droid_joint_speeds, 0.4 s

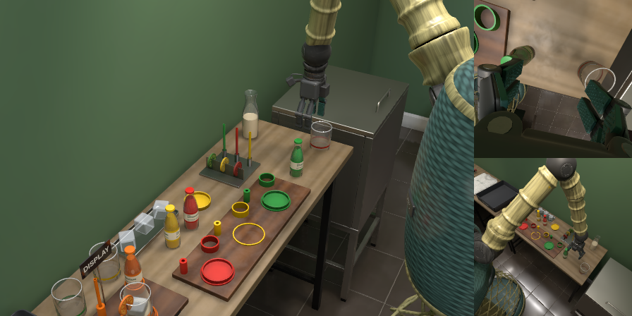R joints 148 30 -48 122 24 -17 -53, 375 -669 1014, 1 1 -100, -42 -91 -1, 92. Torso joints 793. Base. Camera 463 911 1946, 8 -82 -57, -100 -9 0

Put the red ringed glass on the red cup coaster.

[0.03, 0.27, -0.26, -0.33, -0.12, -0.17, -0.18, 0.18, -0.001, 0.000, 0.000, 0.000]
